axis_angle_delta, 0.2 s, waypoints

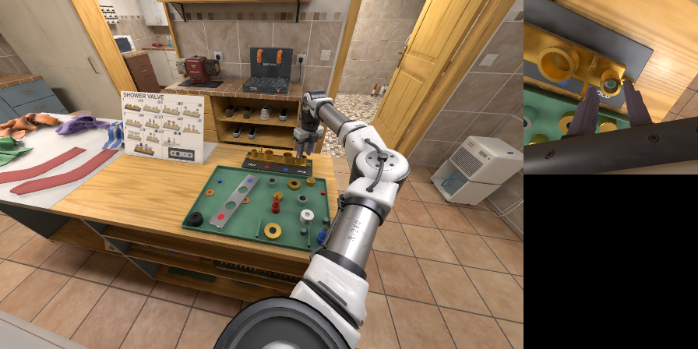R 902 -2 943, 2 -1 -100, 62 -78 2, 31. Base. Camera 251 21 1381, 72 19 -67, 25 -97 0

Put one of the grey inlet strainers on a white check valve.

position: -1.6 -0.5 2.8; rotation: 0.00 0.00 1.00 7.5
base: 0.0 0.0 0.0
